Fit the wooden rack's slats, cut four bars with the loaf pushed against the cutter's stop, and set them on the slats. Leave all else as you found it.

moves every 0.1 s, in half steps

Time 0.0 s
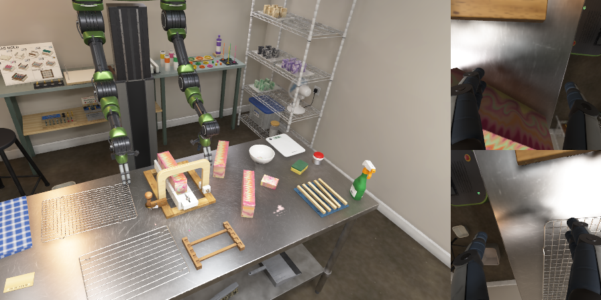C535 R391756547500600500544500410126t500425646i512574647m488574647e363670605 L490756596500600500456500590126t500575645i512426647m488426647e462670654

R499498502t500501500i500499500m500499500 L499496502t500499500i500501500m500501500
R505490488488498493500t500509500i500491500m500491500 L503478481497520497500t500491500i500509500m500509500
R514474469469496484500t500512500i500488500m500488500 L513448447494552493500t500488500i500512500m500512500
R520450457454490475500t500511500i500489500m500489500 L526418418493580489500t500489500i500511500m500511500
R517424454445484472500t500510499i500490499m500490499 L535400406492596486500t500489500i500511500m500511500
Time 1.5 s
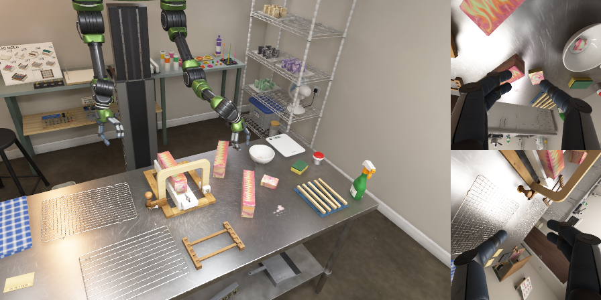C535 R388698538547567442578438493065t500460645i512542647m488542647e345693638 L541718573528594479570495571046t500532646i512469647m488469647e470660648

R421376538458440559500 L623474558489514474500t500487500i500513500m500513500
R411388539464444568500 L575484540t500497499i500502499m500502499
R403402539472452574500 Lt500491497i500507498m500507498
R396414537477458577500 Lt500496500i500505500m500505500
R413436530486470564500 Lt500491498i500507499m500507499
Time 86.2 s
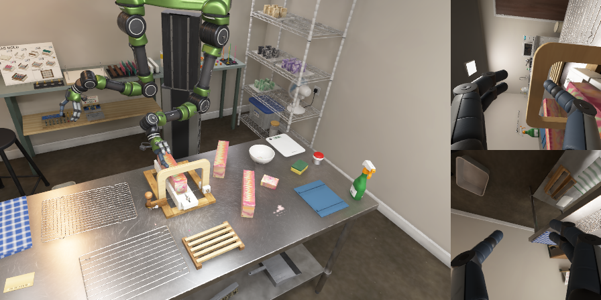C535 R303715609475584451589500455076t500453646i512546647m488546647e397696678 L451709523550500414500600501059t500539646i512463647m488462647e479694637

L452500507500514500500 B504492525
L452500507500514500500 B504492525
L452498507500514500500 B504492525
L450498507500514500500 B504491525
L450498507500514500500 B504491525
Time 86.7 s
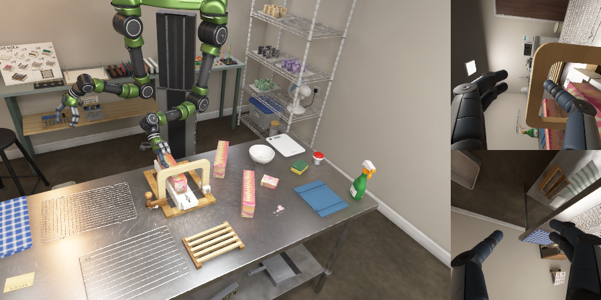C535 R307715593481584449593500464076t500453646i512546647m488546647e392696672 L451709523550500413500600500059t500539646i512463647m488462647e476694639

L450498507500514500500 B504491526
L450498507500514500500 B504492526
L450498507500514500500 B504492526
L452500507500514500500 B504492525
L452500507500514500500 B504491525
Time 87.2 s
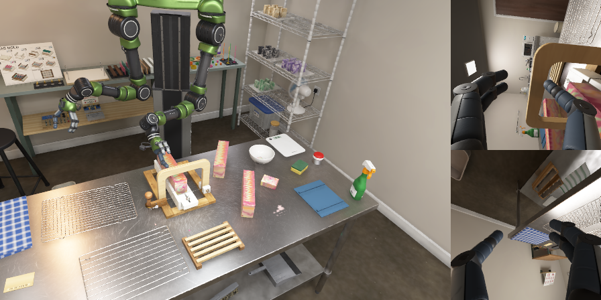C535 R311715579486584448596500474076t500453646i512546647m488546647e389696666 L451709523550500413500600500059t500539646i512463647m488462647e474693641

L450498507500514500500 B504491525
L448498508500514500500 B504492526
L449498510500514500500 B504492526
L453500509500514500500 B504491526
L453500509500514500500 B504491525
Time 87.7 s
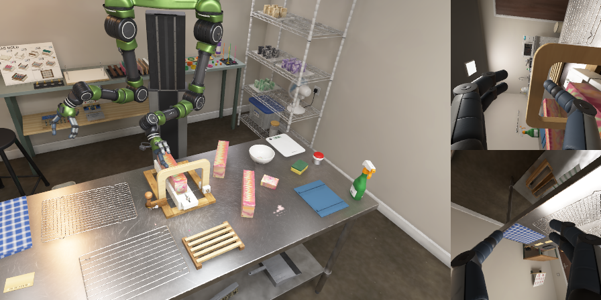C535 R317715565491584446599500483076t500453646i512546647m488546647e386696659 L451709523550500413500600501059t500539646i512463647m488462647e471693643

L452498507500514500500 B504492525
L450498507498514501500 B504492525
L452498507499514502500 B504492525
L453500509501514502500 B504492525
L453498509500514500500 B504492525
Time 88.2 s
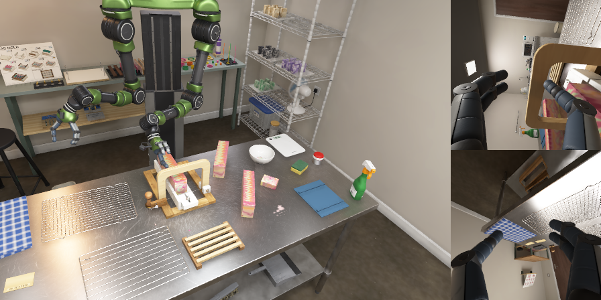C535 R324715552496584446600500493076t500453646i512546647m488546647e384696652 L451709523550500413499600500059t500539646i512463647m488462647e468693644

L453498509500514500500 B504491525
L452498507500512500500 B504492524
L452498507500512500500 B504492524
L452498507500512500500 B504492524
L455498508500514500500 B504492524
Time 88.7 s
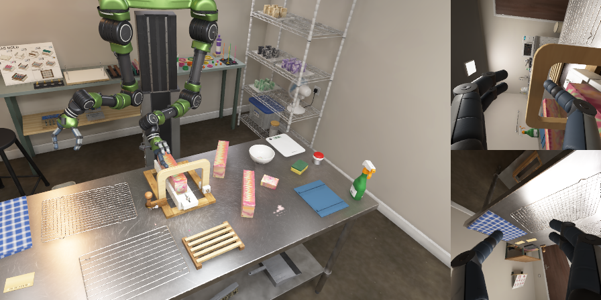C535 R332715539501584446600500502076t500453646i512546647m488546647e382696645 L450709522550501414500600500059t500539646i512463647m488462647e465693646

L455498508500514500500 B504492523
L455498508500514500500 B504492523
L455498508500512500500 B503492523
L455500508498512501500 B503493523
L456498508498512501500 B503493523
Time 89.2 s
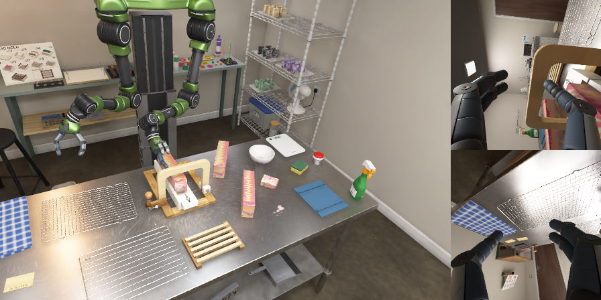C535 R341715529506584446599500511076t500453646i512546647m488546647e381696638 L450709522550501413500600500059t500539646i512463647m488462647e463693647

L456498508500512500500 B504493522
L458498507500512500500 B504493521
L458500507500512500500 B504493521
L458500507500512500500 B503493521
L458498507500512500500 B503493521
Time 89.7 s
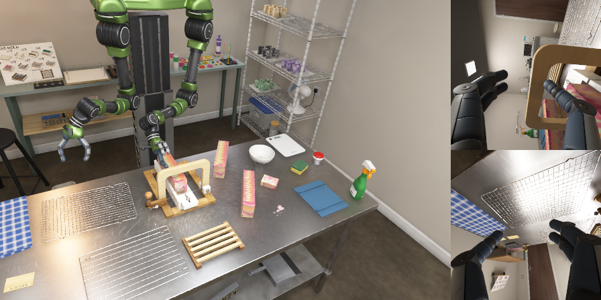C535 R350715519510584447598500519076t500453646i512546647m488546647e381696632 L450709522550501413500600500059t500539646i512463647m488462647e461693648

L459498509500512500500 B503493521
L461498509500510500500 B503493520
L463498508500510500500 B503493519
L462498506500510500500 B503494519
L462498506500510500500 B503494519
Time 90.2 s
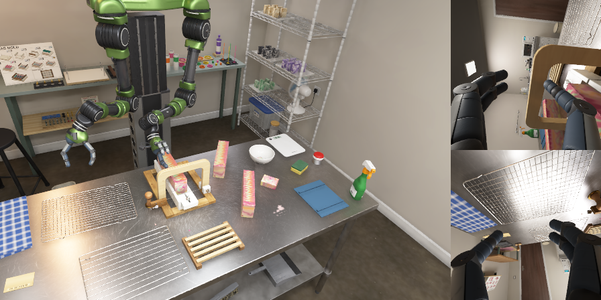C535 R358715511514584448596500526076t500453646i512546647m488546647e381696626 L450709522550501413500600501059t500539646i512463647m488462647e458693649

L465498507500510500500 B503494518
L465498507498510501500 B503494518
L465498507498510501500 B502494517
L467498507500510500500 B502494517
L467498507500510500500 B503495516
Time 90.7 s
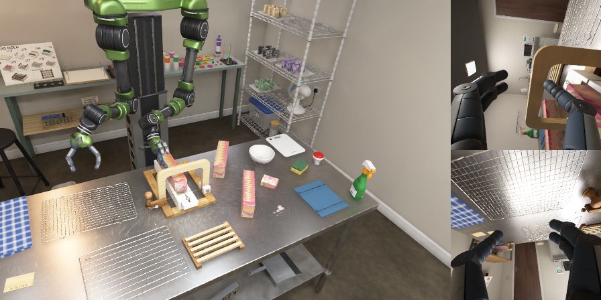C535 R367715505518584449594500533076t500453646i512546647m488546647e382696621 L450709522550500413500600500059t500539646i512463647m488462647e456693650

L469498506500508500500 B503495516
L470500504500508500500 B502495515
L472500505500508500500 B502495515
L471498506500508500500 B502495514
L473498507500508500500 B502495514
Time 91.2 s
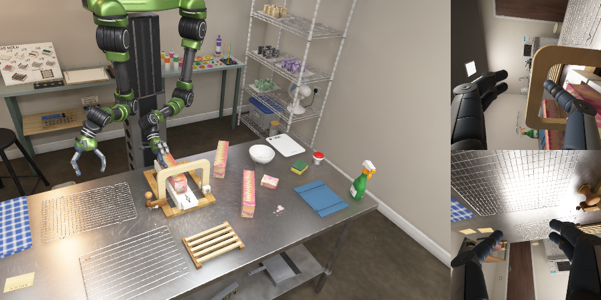C535 R374715500521584450592500538076t500453646i512546647m488546647e383696617 L450709522549501413500600501059t500539646i512463647m488462647e454693651

L472498505500508500500 B502496513
L474498505500508500500 B502496513
L476498504 B502496512
L477498506498506501500 B502496512
L476498504498506501500 B502497511
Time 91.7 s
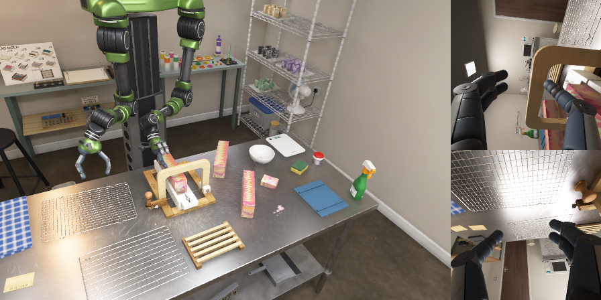C535 R381715496523584451591500542076t500453646i512546647m488546647e383696613 L450709522550501413500600501059t500539646i512463647m488462647e453693651

L479498506500506500500 B502497510
L481498505500506500500 B501496510
L481498505500506500500 B501496509
L481498505 B501497509
L483498505500504500500 B502498508
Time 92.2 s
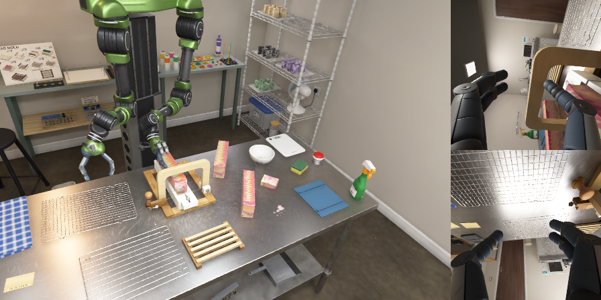C535 R385715494525584452589500546076t500453646i512546647m488546647e384696610 L449709522549501413500600500059t500539646i512463647m488462647e452694652

L487498506500504500500 B501498508
L487498506500504500500 B501498507
L487498506500504500500 B501498506
L486498504 B501498505
L488500503500504500500 B501498505
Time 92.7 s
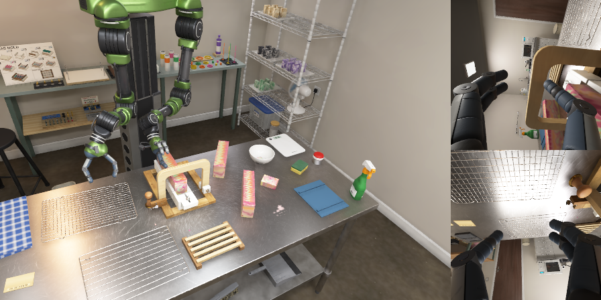C535 R389715492526584452588500548076t500453646i512546647m488546647e385696609 L449709522549501413500600501059t500539646i512463647m488462647e451694652

L490498503 B501498504
L491498505 B500499504
L493498504 B500499503
L495498505498502501500 B500499503
L497498505
